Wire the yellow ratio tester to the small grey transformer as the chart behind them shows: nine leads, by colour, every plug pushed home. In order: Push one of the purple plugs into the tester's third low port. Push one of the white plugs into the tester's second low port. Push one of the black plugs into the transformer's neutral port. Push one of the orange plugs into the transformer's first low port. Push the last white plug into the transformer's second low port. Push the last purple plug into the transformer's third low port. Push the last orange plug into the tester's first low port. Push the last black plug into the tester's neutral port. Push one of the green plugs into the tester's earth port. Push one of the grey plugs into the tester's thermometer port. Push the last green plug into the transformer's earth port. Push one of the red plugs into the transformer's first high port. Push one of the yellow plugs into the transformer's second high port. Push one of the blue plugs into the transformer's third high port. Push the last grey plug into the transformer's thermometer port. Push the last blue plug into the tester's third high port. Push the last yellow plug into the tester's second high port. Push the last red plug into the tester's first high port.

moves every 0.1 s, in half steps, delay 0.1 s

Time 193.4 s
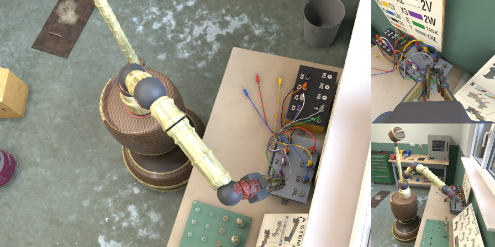C567 R521895341566570526533505406012e415815403

R555538482498526467500
R538548492499516483500
R523542499
R514534504
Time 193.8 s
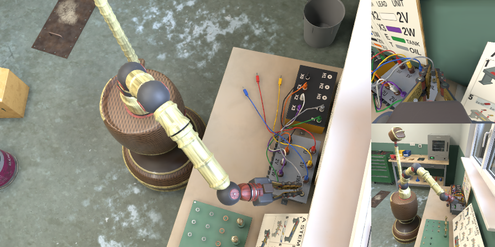C567 R534903336585551512514500401012e418819401

R507518505
R503504503
hold
hold
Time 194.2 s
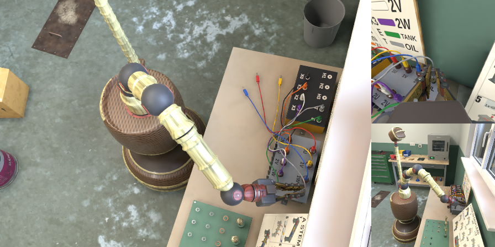C567 R536908336586550511513500401012e420822400

hold
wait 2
R497498503502500499500
R494502502505500496500
R494506502505500496500
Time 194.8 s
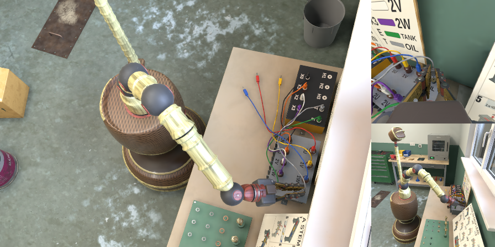C567 R536908337586550512513501401012e420822400

R496508501503500497500
R497508503
R498508504
R498508504
